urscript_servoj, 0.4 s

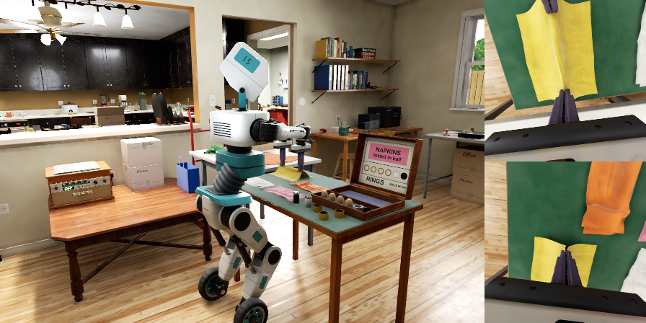R joints 82 -11 -88 39 83 -86 -36, 559 49 63, 0 0 -100, -100 7 0, 2. L joints 93 32 -109 69 -81 75 -59, 573 237 63, 1 0 -100, -100 8 -1, 2. Torso joints 281. Base. Camera -947 -1434 578, 56 80 -21, 82 -58 -2
servoj([1.4375, -0.1843, -1.5440, 0.6728, 1.4469, -1.5002, -0.6363]) # right
rq_move(252) # right
servoj([1.6304, 0.5606, -1.8982, 1.2052, -1.4160, 1.3075, -1.0298]) # left
rq_move(251) # left
set_torso([0.281])
set_base([0.000, 0.000, 0.0000])

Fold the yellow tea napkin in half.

servoj([1.5056, -0.0925, -1.5154, 0.9192, 1.4248, -1.5520, -0.4789]) # right
rq_move(249) # right
servoj([1.7260, 0.6513, -1.8805, 1.3802, -1.4468, 1.3268, -0.9467]) # left
rq_move(249) # left
